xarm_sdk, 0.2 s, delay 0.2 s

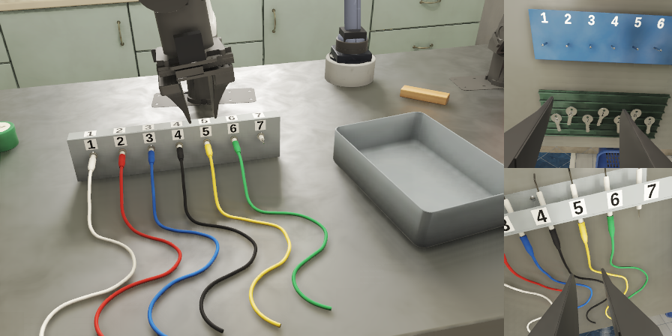R 366 -291 963, 10 12 -99, -13 99 10, 30. L 397 295 961, 3 1 -100, 4 100 1, 75. Camera 927 -259 1225, -85 5 -53, 7 100 -3
right.set_servo_cartesian([365.5, -291.3, 962.9, 174.1, 6.8, -173.1])
right.set_gripper_position(340)
left.set_servo_cartesian([397.4, 294.6, 961.1, 179.3, 2.0, 177.8])
left.set_gripper_position(850)

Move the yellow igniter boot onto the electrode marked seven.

right.set_servo_cartesian([311.3, -290.3, 964.7, 171.1, 14.2, -170.0])
